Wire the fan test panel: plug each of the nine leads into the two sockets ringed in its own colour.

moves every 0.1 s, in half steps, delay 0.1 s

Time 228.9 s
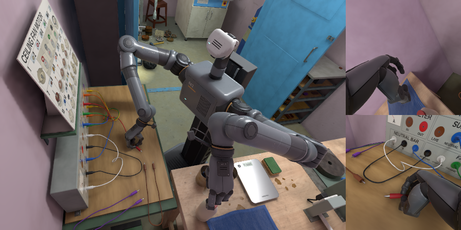C548 R484733393519593469410504457000t516535607i524550608m506544572r487540564e462629475 L550640299507599487500513599018t518478607i526430609m506456575r487460567e633621333

R500472500i500496498m500500497r500500497
R502468501m500500497r500500497e508474508
R502480501t502504499m500500497r500500497
Rm500500497r500501498
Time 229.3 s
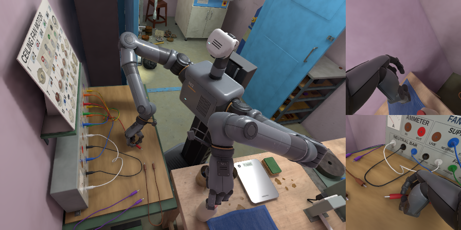C548 R484728393518593469410504457000t516535607i524550609m506544568r487540560e464625476 L551640299507599487500513599018t518478607i526430609m506456575r487460567e633621333

hold
hold
R500484500502512494500
R501468498503526488500
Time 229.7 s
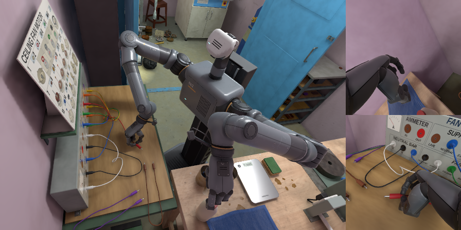C548 R484727393519593469409505458000t517534608i524550609m506544566r487541558e464624477 L550640299507599487500513599018t518478607i526430609m506456575r487460567e633621333

R497458495507538483500t501505498r500501500
R496456493508546479500
R493456488504548476500m500500501r500501501
R490460485502548476500r500500501
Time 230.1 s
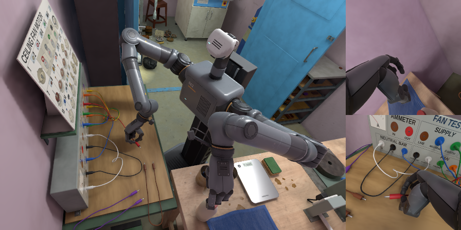C548 R483718391521592467402518488000t516535608i524550609m506544566r487542558e465620476 L551640299507599487500513599018t518478607i526430609m506456575r487460567e633621333

R486462482500550475500r500500501
R485466479500550477500m500500502r500499501e501496488
R483470477498548477500r500499502e501496488
R482472474494548478500m500500502e501500490
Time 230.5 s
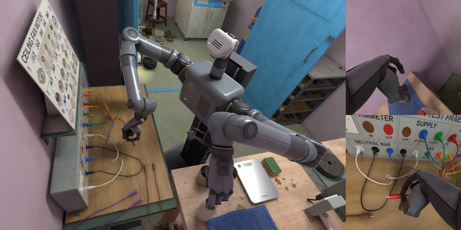C548 R480710387524588459409535523000t516535608i524550609m506544568r487541560e465619474 L550640299507599487500513599018t518478607i526430609m506456575r487460567e633620333

R480474474491550479500e498506493
R478476473491550479500r500500501e498506491
R474480472489548478500m500500501e499506489
R473482470486548482500
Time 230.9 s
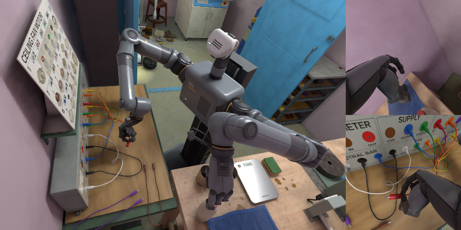C548 R476705381519581445431551551000t516535608i524550609m506544569r487541561e465620472 L551640299507599487500513599018t518478607i526430609m506456575r487460567e633620333

R473482470484548483500
R470484471484548483500
R466486472483550485500
R466488472481550487500
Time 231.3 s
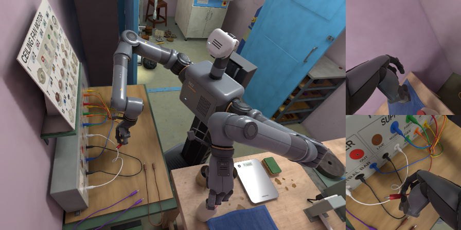C548 R469701373506573432460565565000t516535608i524550609m506544570r487541562e464623471 L551640299507599487500513599018t518478607i526430609m506456575r487460567e633620333

R464490474480550489500t502506498i500495497m500500499r500500499
R459492475480550490500t502506497i500494496m500500498r500501498
R457492476479548492500t502505498i500495497m500500497r500501497
R456494478479548494500m500500497e501502488
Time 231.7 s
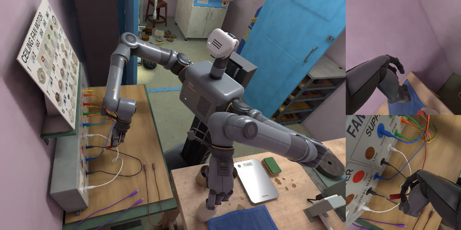C548 R460698367484562424491576564000t516535608i524550609m506544568r487541560e464625469 L551640299507599487500513599018t518478607i526430609m506456575r487460567e633620333

R459496483483540495500m500500497r500501498e503498490
R468498487486530496500t502506498i500494497r500501498
R485500496492516498500t502505498i500495497m500501498
R496500501
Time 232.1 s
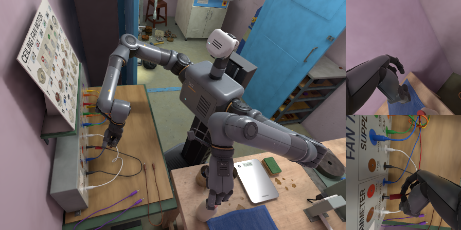C548 R451697364465554423510583554000t516535608i524550609m506544565r486543557e464625467 L551640299507599487500513599018t518478607i526430609m506456575r487460567e633621333

hold
hold
R481512493501508496500
R464522486503516495500
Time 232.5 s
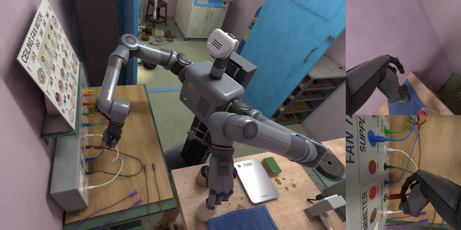C548 R450698364465554424511583554000t516535608i524550609m506545564r486543557e464625466 L551640299507599487500513599018t518478607i526430609m506456575r487460567e633621333

R462518486504518493500
R472504490502516492500
R481498495501510496500
R488498499
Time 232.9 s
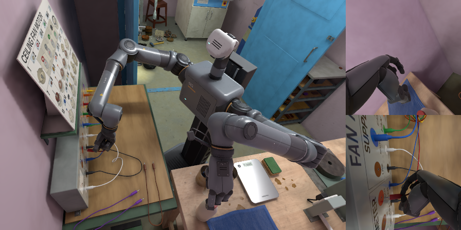C548 R443701361459558430522581554000t516535608i524550609m506545564r486543557e464628462 L550641299507599487500513599018t518478607i526430609m506456575r487460567e633621333

hold
R498498499
R498492501
R497484505
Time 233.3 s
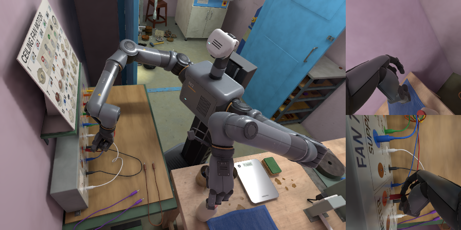C548 R442700361458558430523581554000t516535608i524550609m506545564r486543557e464628462 L551640299507599487500513599018t518478607i526430609m506456575r487460567e633621333

R495480509t502506497i500494496
R494480509t502507497i500493496
Rt502508496i499492495
R494494500t502509496r500500499
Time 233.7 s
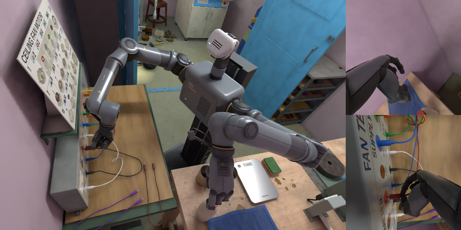C548 R442697363458558430523581554000t516535608i524550609m506545564r486543557e464627463 L551640299507599487500513599018t518478607i526430609m506456575r487460567e633621333

Rt503510495i499490494
Rt503511495i499489493
hold
R488498499
